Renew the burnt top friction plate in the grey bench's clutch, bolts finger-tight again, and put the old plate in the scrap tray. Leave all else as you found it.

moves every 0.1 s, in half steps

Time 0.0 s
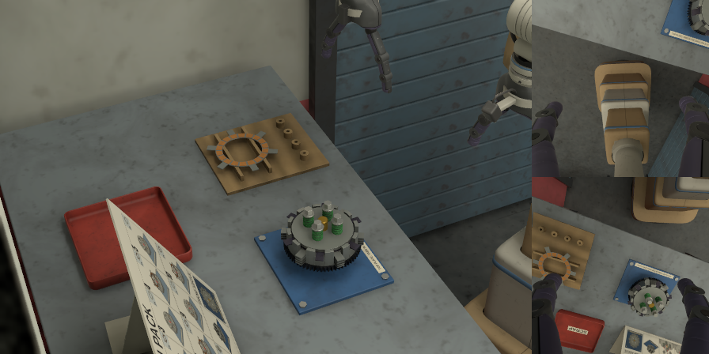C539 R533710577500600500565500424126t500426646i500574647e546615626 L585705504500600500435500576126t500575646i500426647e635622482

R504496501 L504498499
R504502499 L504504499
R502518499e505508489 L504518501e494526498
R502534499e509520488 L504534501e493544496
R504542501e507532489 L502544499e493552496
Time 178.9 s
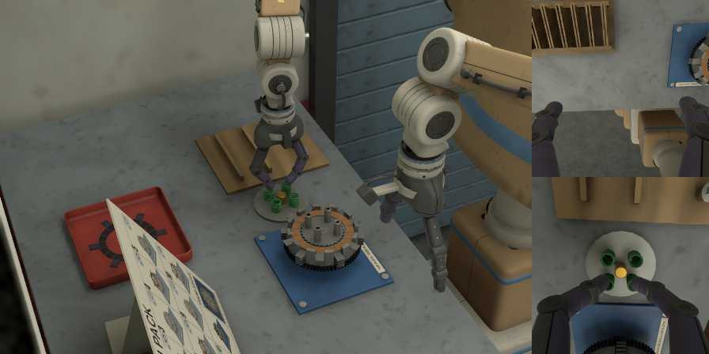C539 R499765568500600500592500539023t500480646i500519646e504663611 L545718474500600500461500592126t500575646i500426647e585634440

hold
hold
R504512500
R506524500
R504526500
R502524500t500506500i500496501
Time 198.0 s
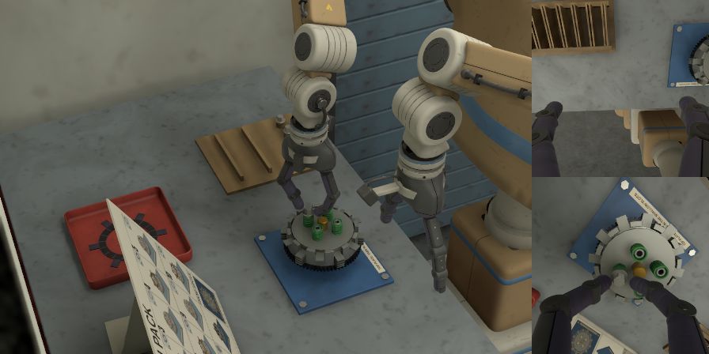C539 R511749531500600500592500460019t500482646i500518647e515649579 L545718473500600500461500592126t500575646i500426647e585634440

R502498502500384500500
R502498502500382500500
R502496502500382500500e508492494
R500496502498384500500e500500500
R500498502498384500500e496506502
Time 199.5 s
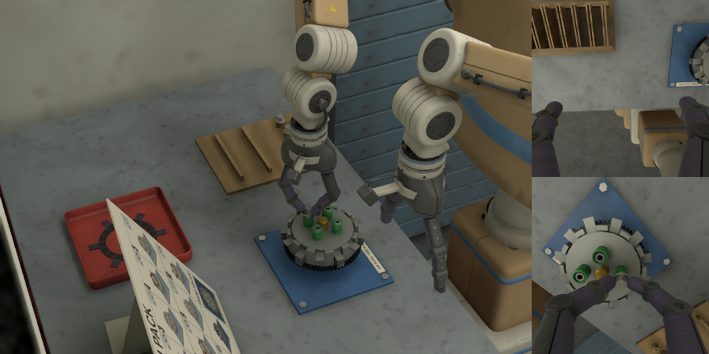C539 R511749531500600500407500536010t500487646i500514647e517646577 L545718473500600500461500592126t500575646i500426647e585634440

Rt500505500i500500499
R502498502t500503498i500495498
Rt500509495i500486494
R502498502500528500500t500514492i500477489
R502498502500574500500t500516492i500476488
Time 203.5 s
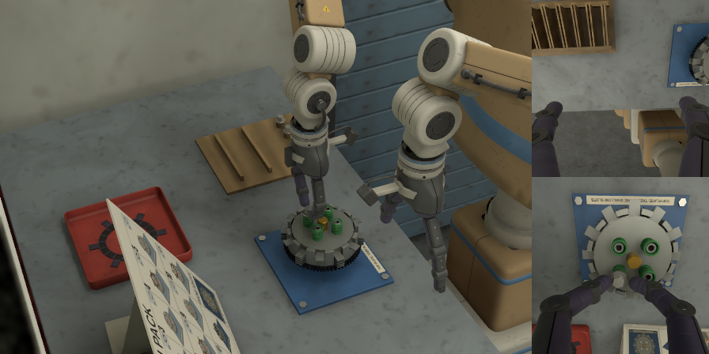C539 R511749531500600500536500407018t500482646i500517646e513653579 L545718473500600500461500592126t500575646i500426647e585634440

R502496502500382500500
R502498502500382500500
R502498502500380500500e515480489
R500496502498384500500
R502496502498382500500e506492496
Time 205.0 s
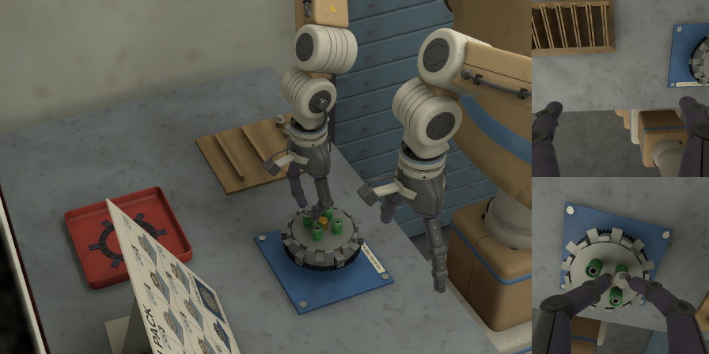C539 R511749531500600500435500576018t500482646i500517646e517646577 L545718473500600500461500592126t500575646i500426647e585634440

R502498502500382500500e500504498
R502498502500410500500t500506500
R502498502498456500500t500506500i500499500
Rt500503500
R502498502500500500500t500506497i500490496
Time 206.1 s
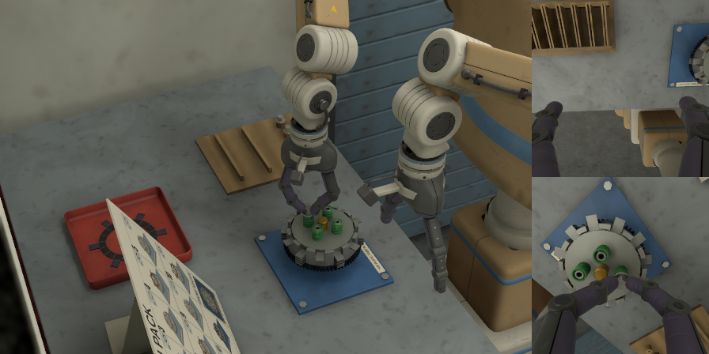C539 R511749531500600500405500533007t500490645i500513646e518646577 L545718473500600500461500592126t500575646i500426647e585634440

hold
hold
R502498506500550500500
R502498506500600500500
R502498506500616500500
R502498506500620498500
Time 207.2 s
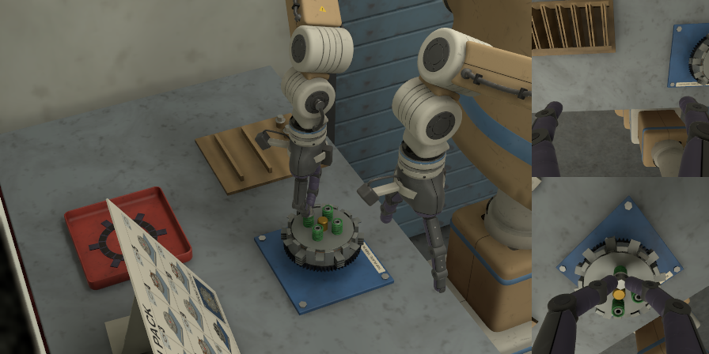C539 R510749531500600500546500589006t500489646i500512646e511655581 L545718473500600500461500592126t500575646i500426647e586634440

R506498502500618500500
R506498502500618500500e494520500
R506500500500620500500e498510498
R504500500500616500500e500506496
R504498500500618500500e500506496
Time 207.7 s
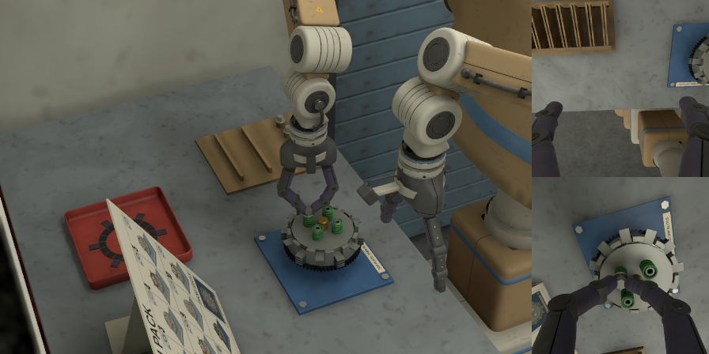C539 R511749532500600500600500499006t500489646i500512646e510658581 L545718474500600500461500592126t500575646i500426647e585634440

R504500498500622500500e500506496
R504500498500622500500e502500496
R502498498500618500500e502500496
R502498500500618500500i500478490e500504498
R502500500500618500500e500502498
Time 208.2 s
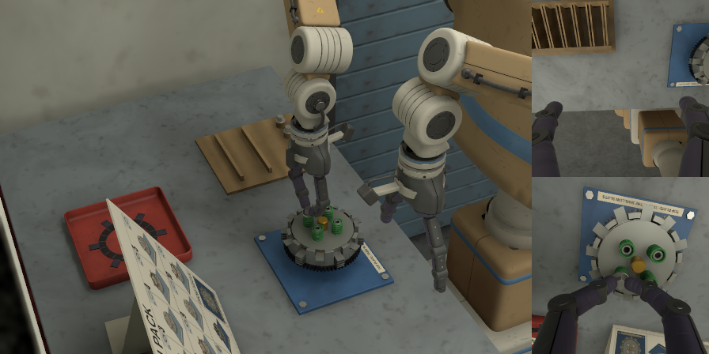C539 R511749532500600500541500409006t500489646i500512646e510659581 L545718473500600500461500592126t500575646i500426647e585634440

R500500500500618500500e500504498
R500500500500620500500e500500500
R500500500500618500500t500512494i500483493
R500500502500620500500t500504498i500494498e496516500
R500500502500610500500t500499500i500501500
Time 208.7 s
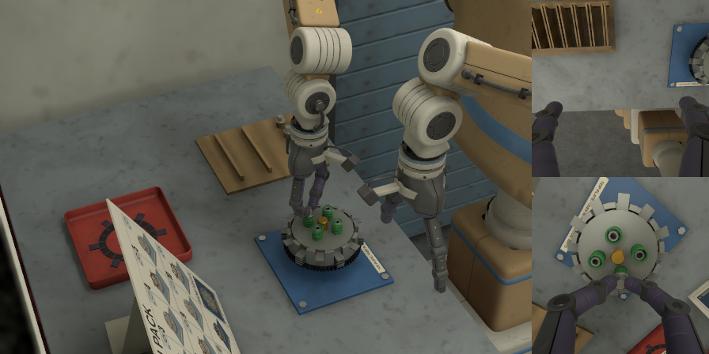C539 R511749531500600500436500423006t500488646i500511646e510660581 L545718473500600500461500592126t500575646i500426647e585634440

R500500504500568500500t500497500i500504500
R500498504500524500500t500496500i500505500
hold
Ri500501500
R502498502500492500500t500498500i500501500
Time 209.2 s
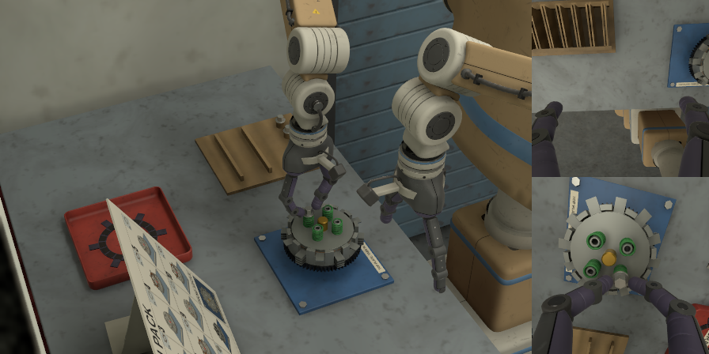C539 R511750531500600500416500446016t500484646i500516646e509662582 L545718473500600500461500592126t500575646i500426647e585634440

R502498502500450500500
R502498502500406500500i500501501
R502496502500388500500t500499500e510476492
R502496502500382500500
R502496502498382500500
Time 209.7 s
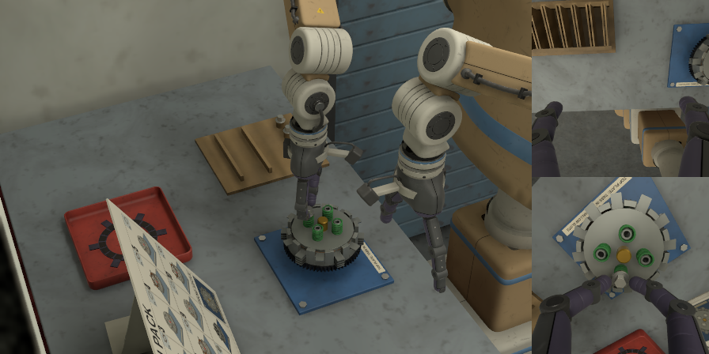C539 R511750531500600501482500402019t500482646i500517647e511657581 L545718473500600500461500592126t500575646i500426647e585634440

R502496502498380500500
R502496502500384500500e512476491
R502496502500384500500
R502496500500382500500
R502498502500382500500e515478489
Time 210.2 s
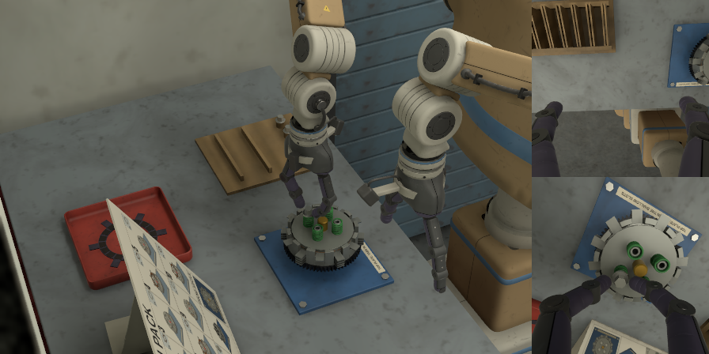C539 R511749531500600500581500442019t500482646i500517647e514651579 L545718473500600500461500592126t500575646i500426647e585634440

R502498502498384500500
R502498502498384500500
R500496502500384500500
R502496502500384500500e506496494
R502498502500382500500e498504500
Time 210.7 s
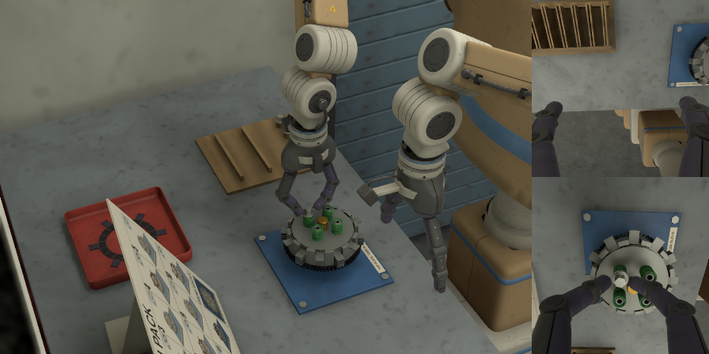C539 R511749531500600500593500537019t500482646i500517647e517647577 L545718473500600500461500592126t500575646i500426647e585634440

R502498502498382500500e498504500
R502498502498382500500e500502498
R502498502500384500500e498504498
R502498502500384500500e500504496
R502498502498384500500e502500498
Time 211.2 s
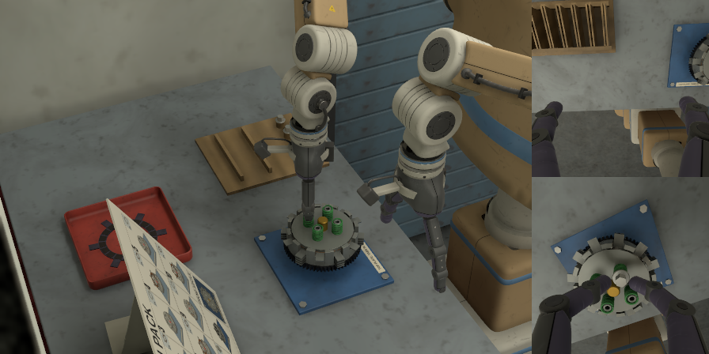C539 R511749531500600500495500600019t500482646i500517647e517647577 L545718473500600500461500592126t500575646i500426647e585634440

R500496502498384500500e498504500
R500496502500382500500t500505500i500494500
R502500502500390500500e500504496
R502500502498402500500t500505500
R502498502498442500500t500505500i500499500e496504502
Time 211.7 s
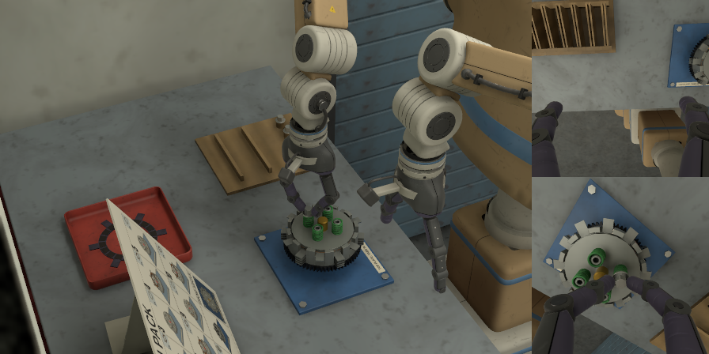C539 R511750531500600500411500545011t500486646i500514647e517646577 L545718473500600500461500592126t500575646i500426647e585634440

R502498502500480500500t500505500
Rt500504498i500492497
Rt500509495i500483492
R500498502500510502500t500514492i500475487
R502498502500550500500t500515492i500475487
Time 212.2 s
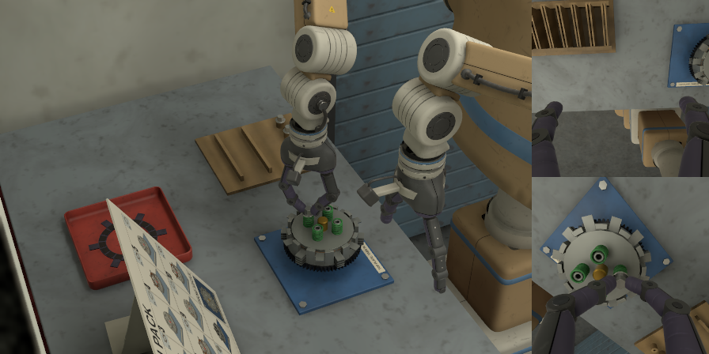C539 R511750531500600500407500538007t500488646i500512646e517647577 L545718473500600500461500592126t500575646i500426647e585634440

R502496502500594500500t500515493i500476488
R502496502500616500500
R502496502500618500500
R504496502500620500500
R504498502500618500500
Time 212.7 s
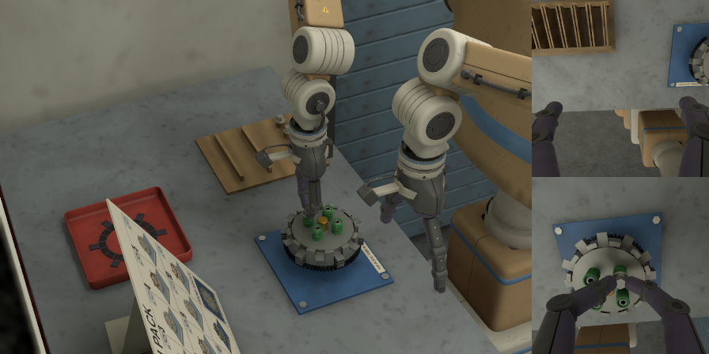C539 R511750531500600500486500599007t500489645i500512646e513653580 L545718473500600500461500592126t500575646i500426647e585634440

R502498502500616500500
R504498502500616500500
R504498502500620500500e494518502
R502498502500620500500
R502498502500614500500e500508496
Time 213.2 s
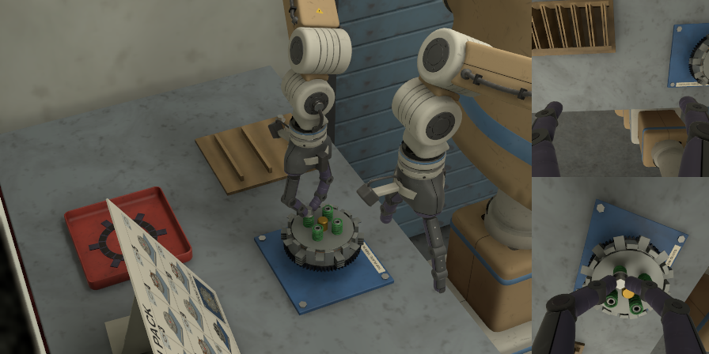C539 R511750532500600500583500555007t500488645i500512646e510659581 L545718473500600500461500592126t500575646i500426647e586634440

R502498502500616500500
R502498502500616502500e500502498
R502498500500616500500e504496494
R502498500500616500500e502500496
R502498502500618500500e500504498
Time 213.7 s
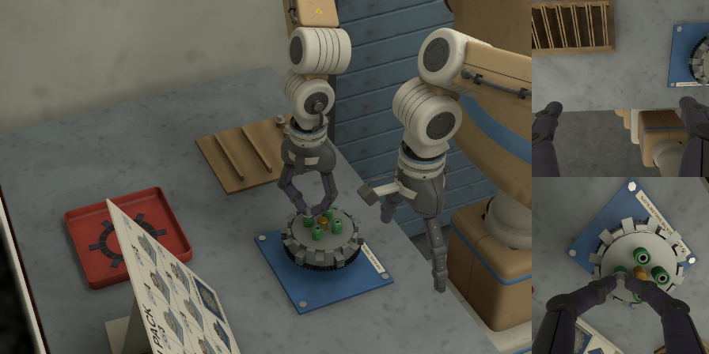C539 R511750531500600500586500449007t500488646i500512646e510659581 L545718473500600500461500592126t500575646i500426647e585634440

R502498502502616500500e502500496
R502498502502616500500e502500496
R502498502502620502500e500506496
R502498502500618500500e502500496
R502498502500618500500
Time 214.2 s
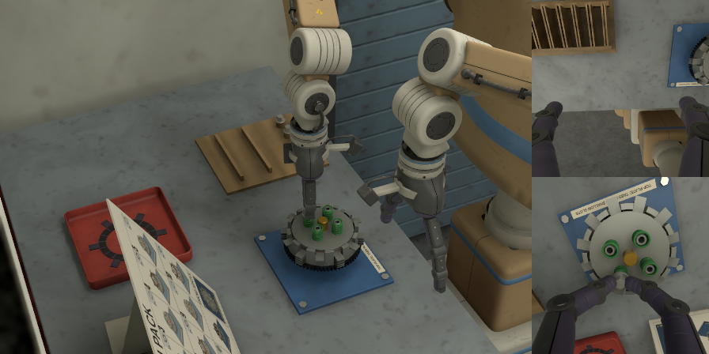C539 R511750531500600500503500400007t500488646i500512646e510659581 L545718473500600500461500592126t500575646i500426647e585634440

R502498502500616500500t500511495i500482492e498512498
R502498502500610500500t500504499i500494498e500508496
R502498502502600500500t500499500i500501500e500502498
R502498502502562500500t500497500i500503500
R502498502500522500500t500495500i500505500
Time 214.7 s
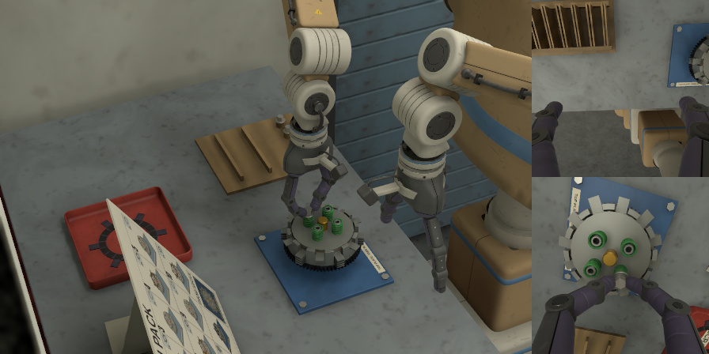C539 R511750531500600500417500445010t500486646i500513647e510660581 L545718473500600500461500592126t500575646i500426647e585634440

hold
hold
R502496502500450500500
R502496502500400500500t500499500i500501500
R502496502500384500500e510476494
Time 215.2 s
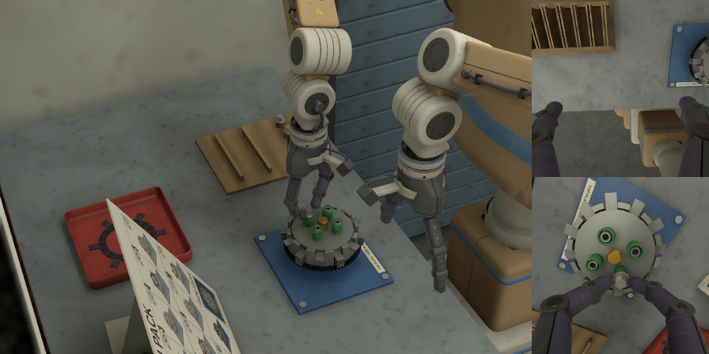C539 R511750531500600500441500419018t500482646i500517647e510659581 L545718473500600500461500592126t500575646i500426647e585634440

R502496502498382500500
R502496502498384500500
R502498502500382500500e512478491
R500496502500384500500
R502496502500384500500
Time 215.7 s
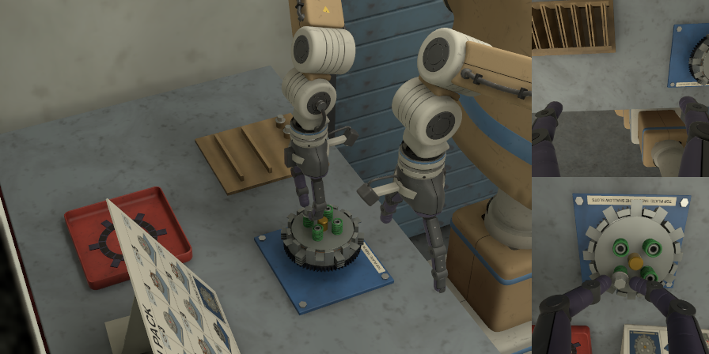C539 R511750531500600500546500411019t500482646i500518647e513652579 L545718473500600500461500592126t500575646i500426647e585634440

R502498502500382500500e515478489
R502498502498382500500
R502496502498384500500
R502496502500382500500e506492494
R502496502500382500500e500502496
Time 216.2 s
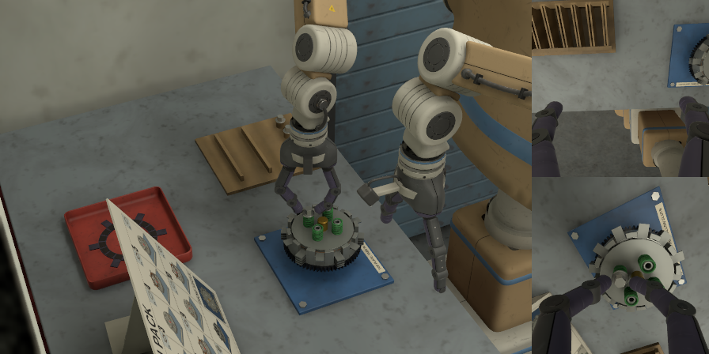C539 R511749531500600500600500493019t500482646i500518647e516647577 L545718473500600500461500592126t500575646i500426647e585634440

R502498502500384500500e500504498
R500498502500382500500e500504498
R502498502498380500500e500502498
R502498502498382500500e500500498
R502498502500382500500e500504498
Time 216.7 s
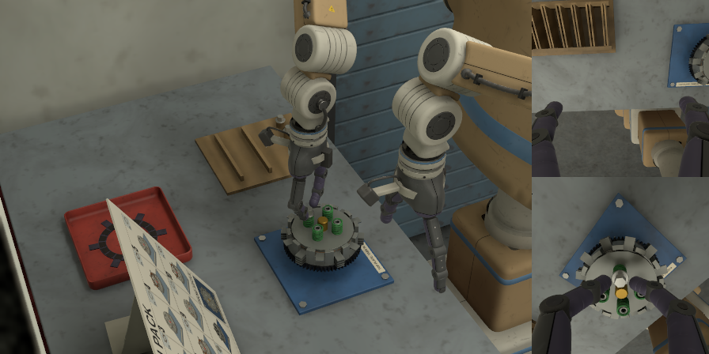C539 R511750531500600500540500592019t500482646i500518647e516647577 L545718473500600500461500592126t500575646i500426647e585634440

R502498502500384500500e500504498
R502498502498384500500e500502498
R500496502498382500500e498502500
R500498502498382500500t500505500i500495500e500502498
R502498502500380500500e500502498
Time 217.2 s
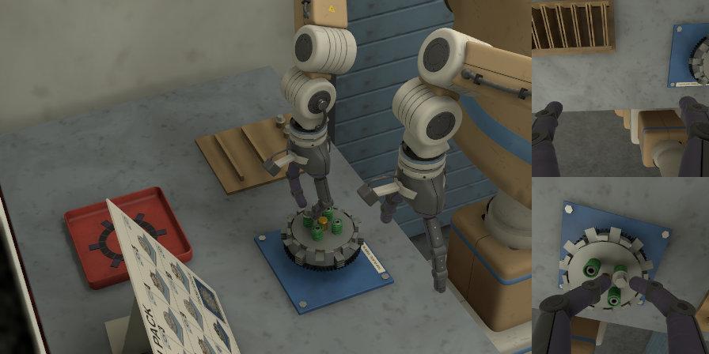C539 R511750531500600500434500576018t500482646i500517647e517647577 L545718473500600500461500592126t500575646i500426647e585634440

R502498502500394500500t500505500i500495500e496508500
R502500502498436500500t500505500i500495500
R502498502500478500500t500505500i500499500
Rt500503499i500494498
Rt500509495i500485493
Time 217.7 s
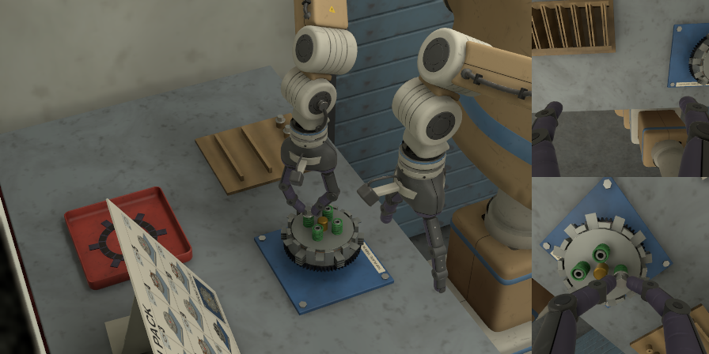C539 R511750531500600500406500533009t500488647i500514647e516647577 L545718473500600500461500592126t500575646i500426647e585634440

R500498502500510500500t500514492i500476488
R502498502500550500500t500515492i500476487
R502498502500592502500t500515493i500476488
R502498502500612500500
R502498502498616500500
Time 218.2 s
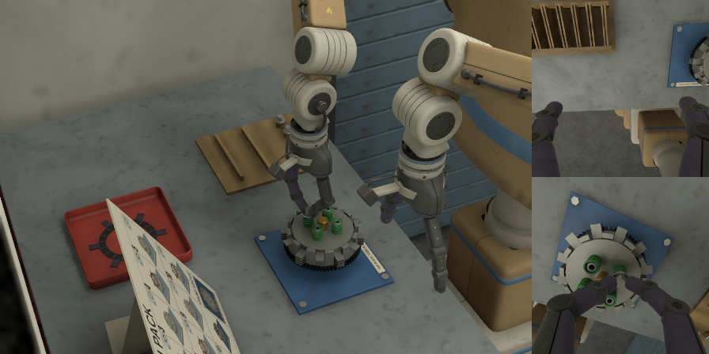C539 R511750531500600500440500580007t500489645i500512647e514651579 L545718473500600500461500592126t500575646i500426647e585634440

R502498502500616500500
R502498502500616500500
R502498502500616500500
R504498502500618500500
R504498502500616500500
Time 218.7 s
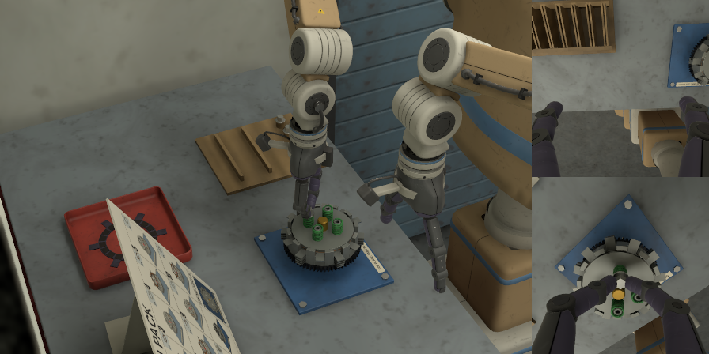C539 R511750531500600500535500594007t500489646i500512646e511658581 L545718473500600500461500592126t500575646i500426647e585634440

R502498502500614500500e496510502
R502498502500614500500e500502498
R504498502500614500500e502500496
R502498502500616500500
R502498502500618500500e500504498
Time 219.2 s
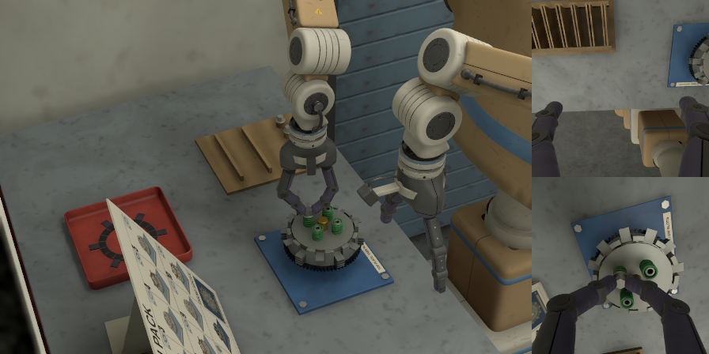C539 R511750531500600500600500500007t500489646i500512646e510660581 L545718473500600500461500592126t500575646i500426647e585634440

R502498502500616502500e502500496
R502498502502614502500e504498494
R502498502500616500500e502502496
R502498502500616500500t500512495i500482492e500502498
R502498502500606500500t500504499i500494498
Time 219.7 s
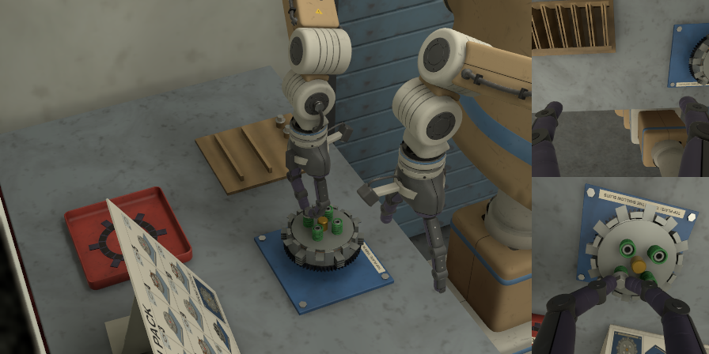C539 R511750532500600500545500410007t500489646i500512646e510659581 L545718473500600500461500592126t500575646i500426647e585634440

R502498502500588500500t500499500i500501500e502500496
R502498502500554500500t500497500i500503500
R502498500500518500500t500495500i500505500
hold
hold
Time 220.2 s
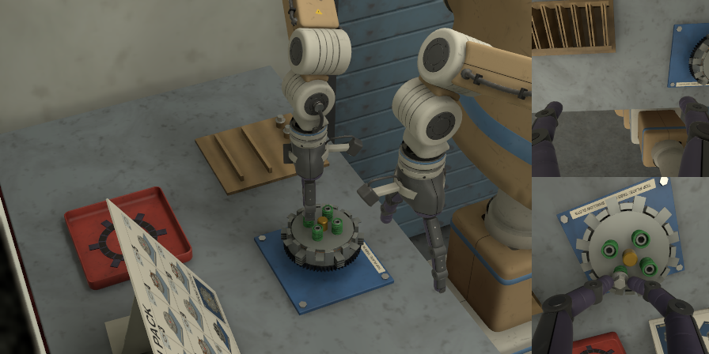C539 R511750531500600500503500400016t500484646i500516647e510659581 L545718473500600500461500592126t500575646i500426647e585634440

R502472510500494500500
R501450524500484500500t500499500e503460524
R499462566500454500500e493458560
R497484610500424500500e485470595
R496494628500412500500
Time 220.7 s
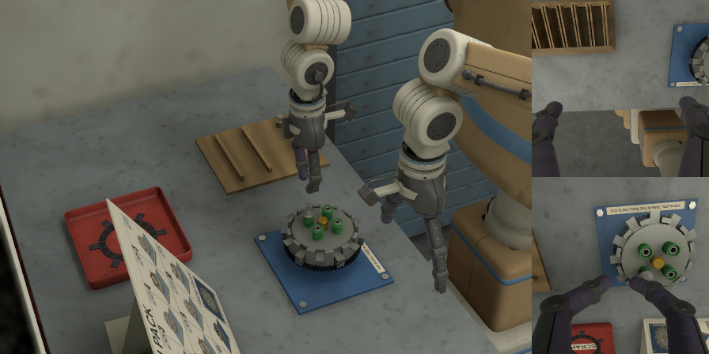C539 R510743545500600499536500407019t500482646i500517647e509651595 L545718473500600500461500592126t500575646i500426647e585634440

R495500632502408500500
R496508628502408500500
R498514630502406498500
R496516626502410498500e520510611
R496520624502410500500
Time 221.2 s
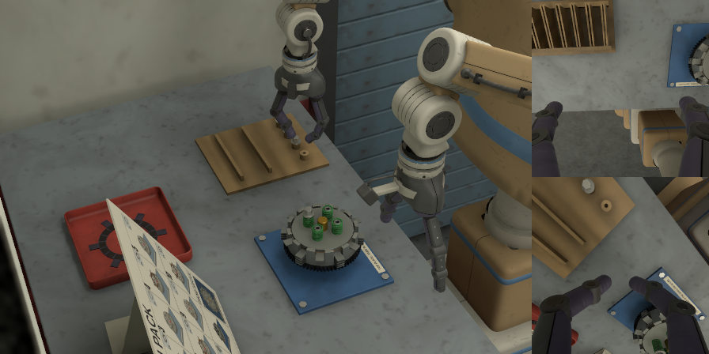C539 R508746580500600499595499468019t500482646i500517647e510651629 L545718474500600500461500592126t500575646i500426647e585634440

R498526624502410502500
R498534616502416500500
R498550590502434500500
R499564560502456502500e516564547
R500564534502474502500e503558520
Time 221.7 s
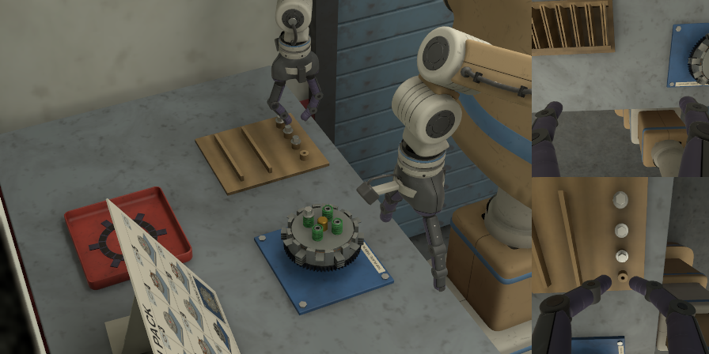C539 R507758608501600499594500535019t500482646i500517647e519664654 L545718474500600500461500592126t500575646i500426647e585634440

R501554514e496548506
R502530504e496528500
R502508500500500502500
hold
hold
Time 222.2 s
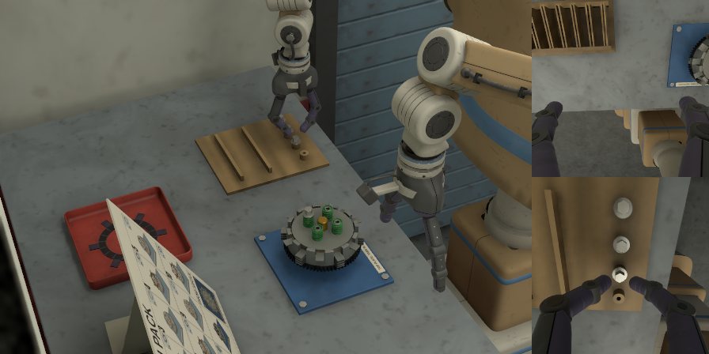C539 R507766610500600500592500539019t500482646i500517647e519671655 L545718474500600500461500592126t500575646i500426647e586634440

hold
hold
R502496498
R504496496
hold
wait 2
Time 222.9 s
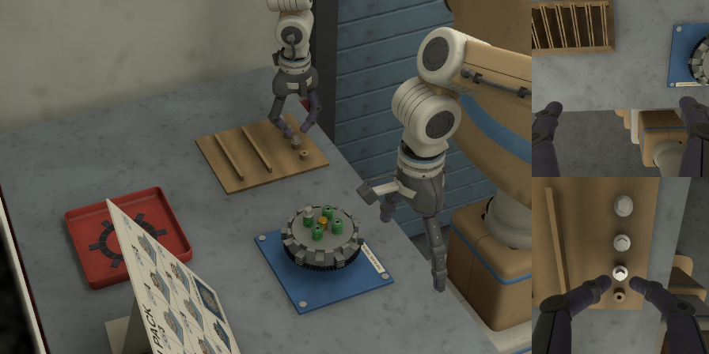C539 R507766609500600500592500539019t500482646i500517647e519671654 L545718474500600500461500592126t500575646i500426647e585634440

R502506500
R502514500500502500500t500505500i500495500
R502516500
R502514500t500505500i500495500
Rt500505500i500494500
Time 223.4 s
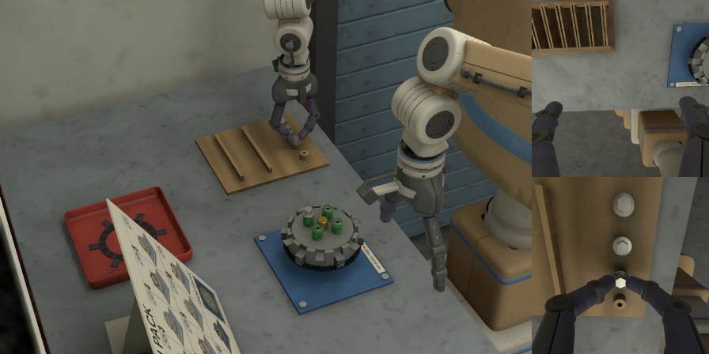C539 R507770609500600500592500538010t500487646i500513647e518672654 L545718474500600500461500592126t500575646i500426647e585634440

R502500500t500501500i500499500
Rt500506497i500490496
R502496500t500512494i500482491
R502486500t500516492i500476487
R502474500
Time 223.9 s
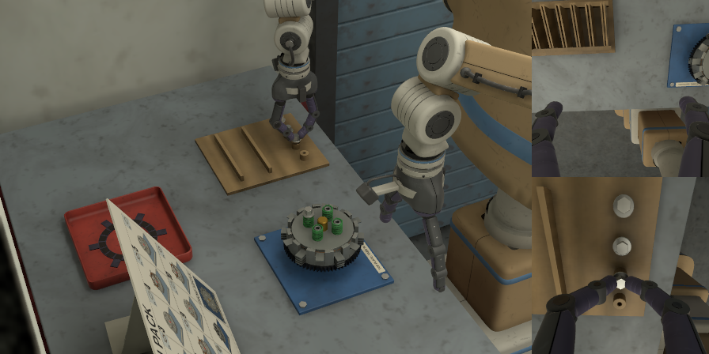C539 R507770609500600500592500538006t500489645i500512647e518672654 L545718474500600500461500592126t500575646i500426647e585634440

R502470498i500476488
R502470498
R504482498
R504492500
hold
hold
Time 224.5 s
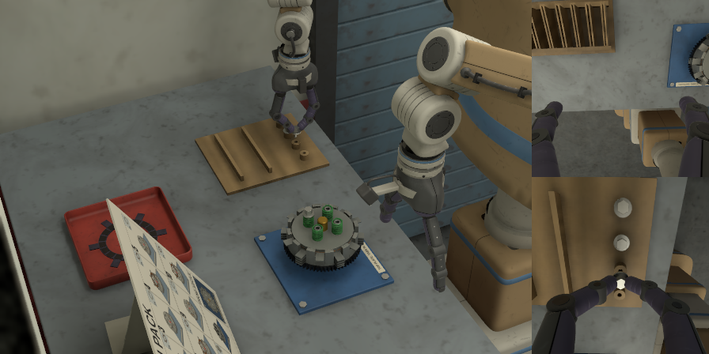C539 R507765609500600500592500538006t500489645i500512646e519670655 L545718474500600500461500592126t500575646i500426647e585634440

R502468496500498500500
R503438488500490500500
R510422457500460500500
R516420425500426500500e469436437
R519440403502402500500e457430408
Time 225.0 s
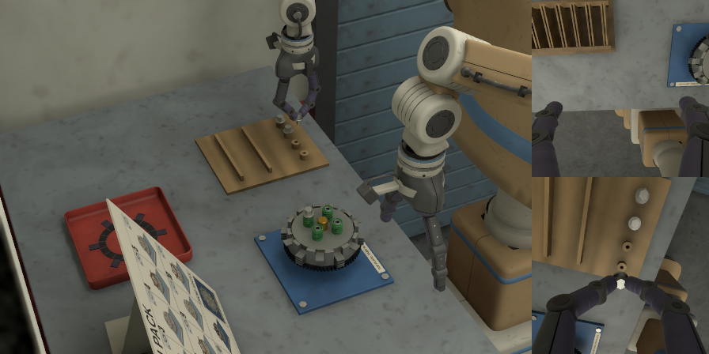C539 R508752603500600499582501557006t500489645i500512646e517661649 L545718474500600500461500592126t500575646i500426647e586634440

R521462393502390500500e457446392
R523472389500386498500e463464390
R525476389498384498500e474470387
R525478389498384498500
R524478387498384500500
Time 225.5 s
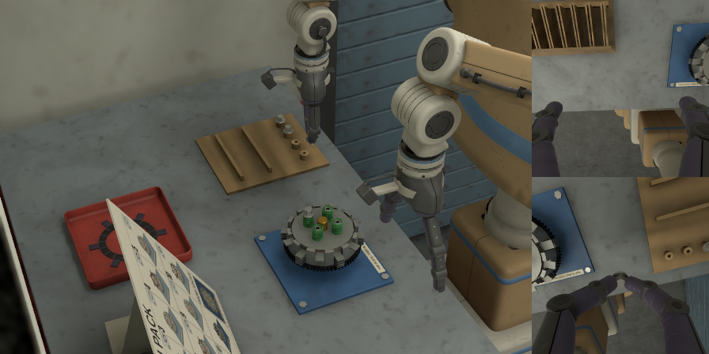C539 R514742571500600501479499598006t500489645i500512646e508649618 L545718474500600500461500592126t500575646i500426647e585634440

R525482389498386500500
R523488391498386498500e513484393
R523492391498384498500
R521496391498386500500
R521504397496392500500
